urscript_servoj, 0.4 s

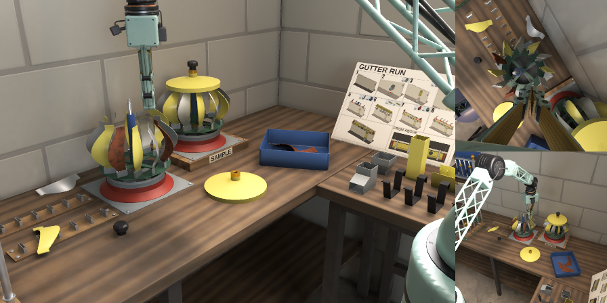R joints 7 48 74 0 58 124, 961 -109 1024, 0 0 -100, 76 -65 0, 0. Torso joints 149. Base. Camera -42 624 1371, 64 -67 -38, -73 -69 -1
servoj([0.1173, 0.8432, 1.2919, 0.0021, 1.0037, 2.1569])
rq_move(255)
set_torso([0.149])
set_base([0.000, 0.000, 0.0000])

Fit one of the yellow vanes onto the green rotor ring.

servoj([0.1173, 0.8519, 1.2981, 0.0022, 0.9888, 2.1481])
